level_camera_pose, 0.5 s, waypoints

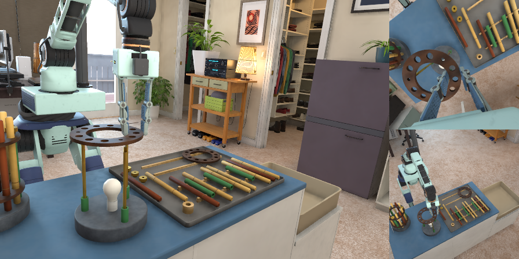R -134 177 669, 0 100 0, 90 0 44, 33. Base. Camera 1131, 2 25 97, 100 -7 0
R466544417500600500590500544033 B500500500

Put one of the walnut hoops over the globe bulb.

R468546419500600500590500544000
